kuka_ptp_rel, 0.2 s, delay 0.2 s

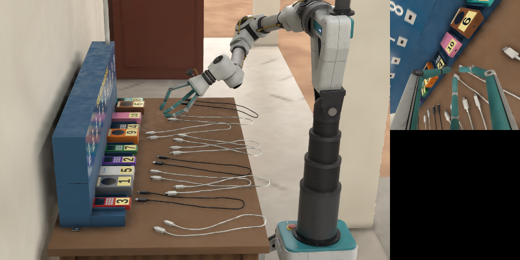R joints 58 56 -96 125 -2 -65 -90, 609 -161 92, 79 8 -60, -60 -7 -80, 24, tips 0 -18 200, 16 9 200, -16 9 200. Torso joints 377. Base. Camera 671 2198 1052, -7 -91 -40, -100 7 0

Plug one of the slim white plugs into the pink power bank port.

PTP_REL {A1 -0.74, A2 0.01, A3 0.03, A4 -1.48, A5 -0.91, A6 2.31, A7 0.39}
